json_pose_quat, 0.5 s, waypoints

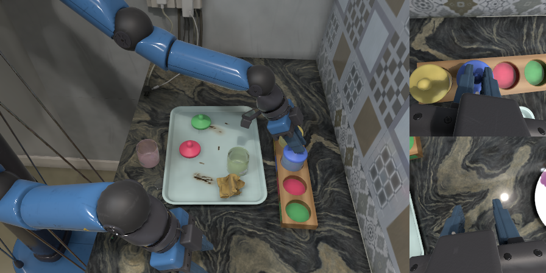R 564 -300 150, 50 0 -86, 0 -100 -1, 45. L 791 39 102, 56 -14 -81, -24 -97 1, 16. Base. Camera 588 -517 752, -6 66 -75, 100 8 -1
{"right": {"position": [0.564, -0.300, 0.150], "rotation": [0.003, -0.966, 0.001, -0.260], "gripper": 0.045}, "left": {"position": [0.791, 0.039, 0.102], "rotation": [0.040, 0.945, -0.114, 0.303], "gripper": 0.016}, "base": [0.000, 0.000, 0.000]}

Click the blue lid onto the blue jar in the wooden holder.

{"right": {"position": [0.562, -0.290, 0.149], "rotation": [0.005, -0.967, -0.007, -0.256], "gripper": 0.032}, "left": {"position": [0.792, 0.039, 0.100], "rotation": [0.039, 0.945, -0.114, 0.305], "gripper": 0.032}}
